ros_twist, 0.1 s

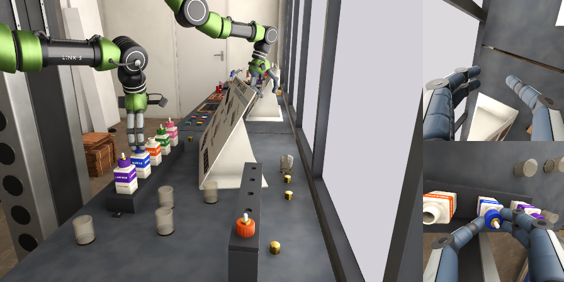R 215 -27 126, 7 -24 -97, 27 -93 25, 20, tips 0 -19 144, 12 18 146, -12 17 146. L 554 559 180, 34 -1 -94, -93 -17 -34, 40, tips 0 29 146, 12 -28 147, -12 -28 147. Base. Camera 550 -711 377, -18 93 -32, 98 18 -2

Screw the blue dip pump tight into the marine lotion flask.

right_twist: {linear: {x: 0.000, y: 0.000, z: 0.000}, angular: {x: 0.02, y: 0.01, z: -1.47}}
right_gripper: {position: 0.005}
right_thumb: {thumb_x: 0.000, thumb_y: 0.000, thumb_z: 0.000}
right_index: {index_x: 0.000, index_y: 0.000, index_z: 0.000}
right_middle: {middle_x: 0.000, middle_y: 0.000, middle_z: 0.000}
left_twist: {linear: {x: 0.000, y: 0.000, z: 0.000}, angular: {x: 0.00, y: 0.00, z: 0.00}}
left_gripper: {position: 0.040}
left_thumb: {thumb_x: 0.000, thumb_y: 0.000, thumb_z: 0.000}
left_index: {index_x: 0.000, index_y: 0.000, index_z: 0.000}
left_middle: {middle_x: 0.000, middle_y: 0.000, middle_z: 0.000}
cmd_vel: {linear: {x: 0.000, y: 0.000}, angular: {z: 0.00}}
